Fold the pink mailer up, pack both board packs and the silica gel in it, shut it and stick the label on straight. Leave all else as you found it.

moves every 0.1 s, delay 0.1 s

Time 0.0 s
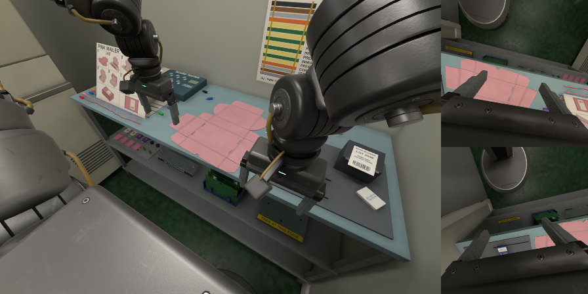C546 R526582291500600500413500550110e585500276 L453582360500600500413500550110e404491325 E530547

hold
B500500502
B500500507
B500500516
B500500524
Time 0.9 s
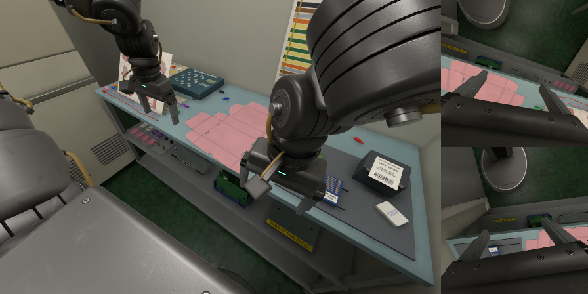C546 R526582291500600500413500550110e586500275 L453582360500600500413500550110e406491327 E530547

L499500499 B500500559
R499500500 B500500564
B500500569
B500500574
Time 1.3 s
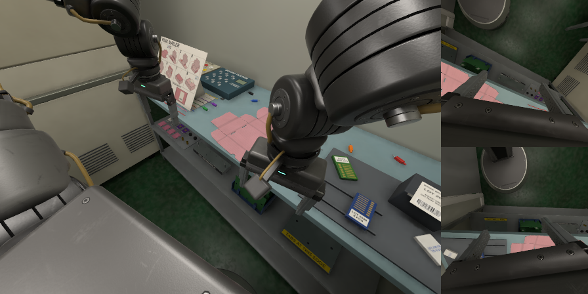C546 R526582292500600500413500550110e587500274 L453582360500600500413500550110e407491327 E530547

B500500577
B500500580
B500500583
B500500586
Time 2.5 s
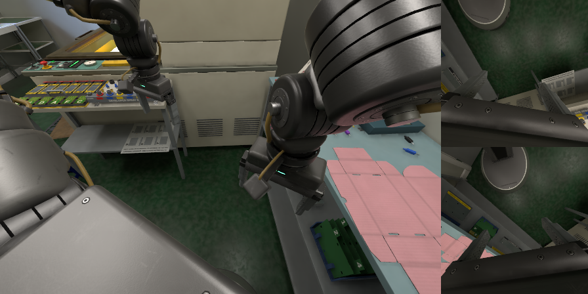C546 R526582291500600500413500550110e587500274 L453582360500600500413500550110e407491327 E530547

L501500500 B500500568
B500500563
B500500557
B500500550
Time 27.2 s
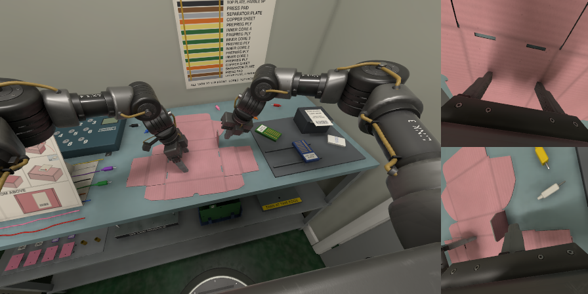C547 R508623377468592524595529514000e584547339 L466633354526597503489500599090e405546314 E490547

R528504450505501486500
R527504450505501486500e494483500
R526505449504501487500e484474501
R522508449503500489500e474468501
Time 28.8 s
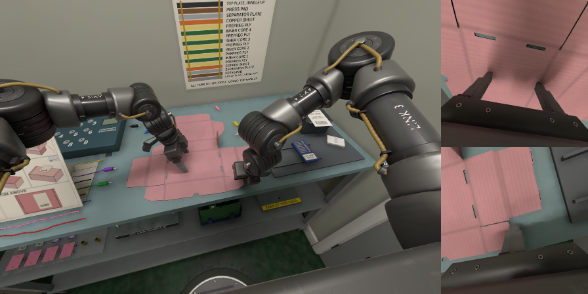C547 R523632335493594533599502514000e570535340 L466633354526597503489500599090e405546314 E490547

R490487501493499519500
R488487501493499520500
R482488500493499518500
R476490500494499516500
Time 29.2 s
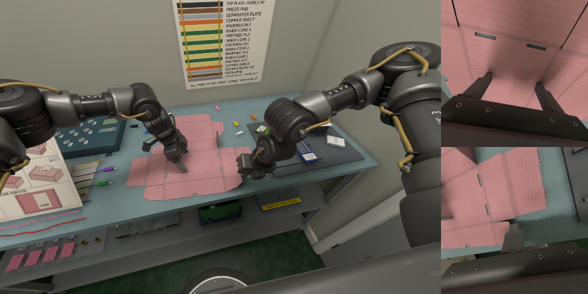C547 R520627335471593525596526514000e590538337 L465633355525597503489500599090e404546314 E490547

R466491499496499511500e498503501
R463493498
R464496496
R468503496
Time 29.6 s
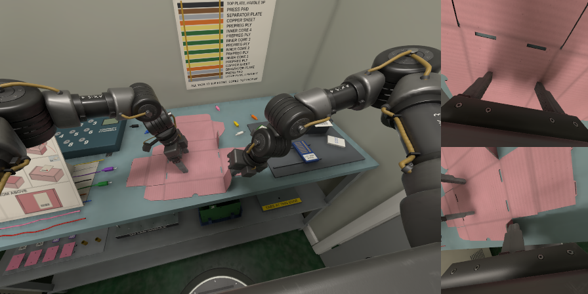C547 R508623333460590520592537514000e593540336 L466633354525597503489500599090e405546314 E490547

R472511497
R477517499
R483521499
R488522500
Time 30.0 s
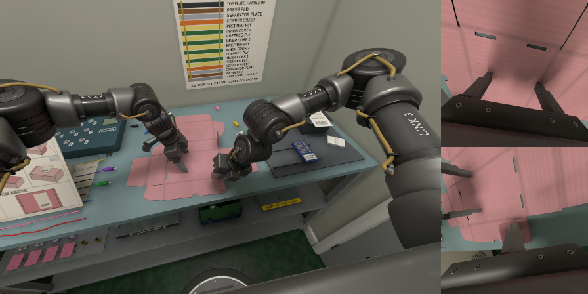C547 R498627332460590520592538514000e580542340 L466633355526597503489500599090e405546314 E490547

R493519500
R497514501
R499509501
R500506501
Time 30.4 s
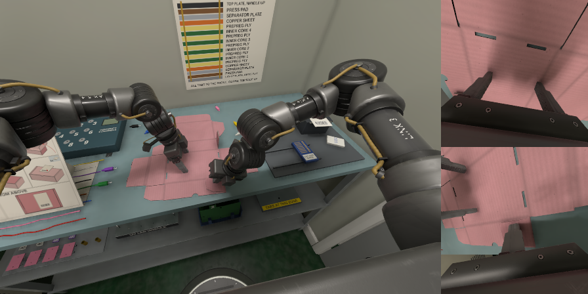C547 R495632332460589521592538514000e576548341 L466634355525597503489500599090e405546314 E490547

R505494502
R513480503e513478496
R523474502
R529478500
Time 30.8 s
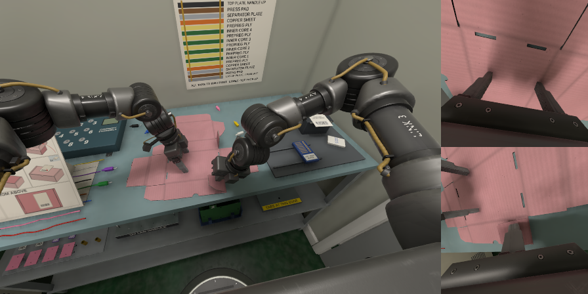C547 R499627332460589520592538514000e578544340 L466633354526597503489500599090e405546314 E490547

R529485501
R524489503
R516492504
R509496503
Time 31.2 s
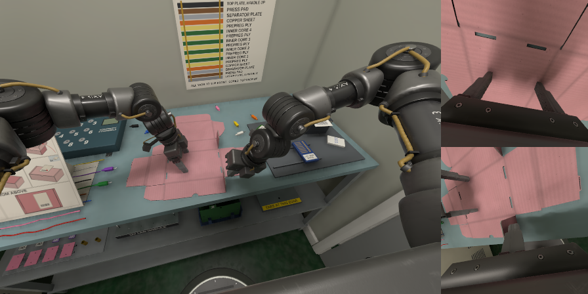C547 R509621332460589520592538514000e590538337 L466633355526597503489500599090e405546314 E490547

hold
hold
hold
hold
R500501502
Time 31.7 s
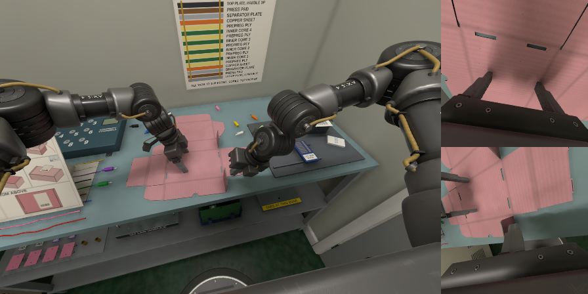C547 R511620332460590520592538514000e593538336 L466633355526597503489500599090e405546314 E490547

R500501503
R500502504
hold
hold
hold
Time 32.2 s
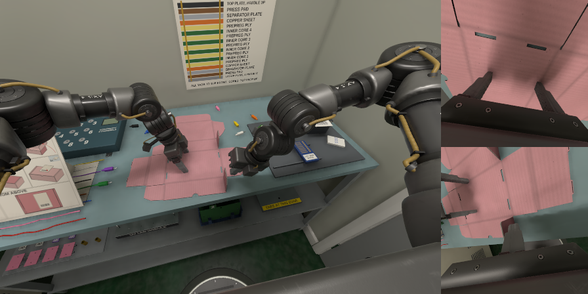C547 R511621333460590520592538514000e594538336 L466633354526597503489500599090e405546314 E490547

R515504516496499494500
R530508531492499488500
R540510540490498484500e508489495
R541511540490498483500
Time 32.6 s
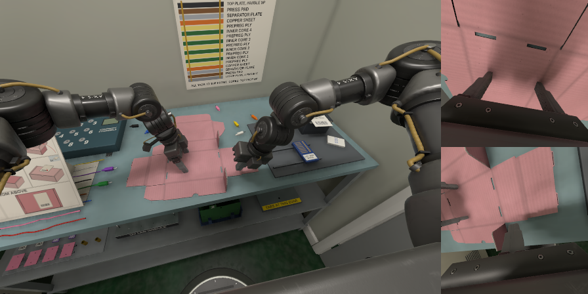C547 R518622340469594514595529513000e596537335 L466633355526597503489500599090e405546314 E490547

R540510541491498483500
R538511539491498484500
R534518534492498486500
R527526527493499489500
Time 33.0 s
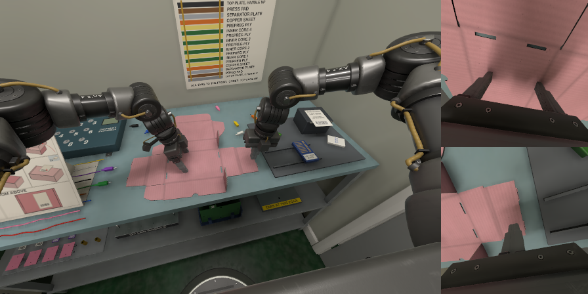C547 R534626355491600501599509513000e594534335 L466633354526597503489500599090e405546314 E490547

R515526516496499493500
R506519507
R498510501
R494504500
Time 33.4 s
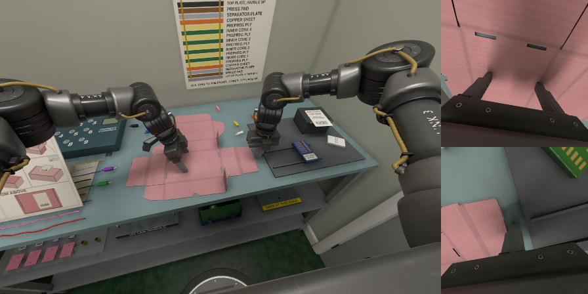C547 R539634360499600496599502514000e588538337 L466633354526597503489500599090e405546314 E490547

R492502500
R491502500501500501500
R492501501505500504500
R493498501510501508500
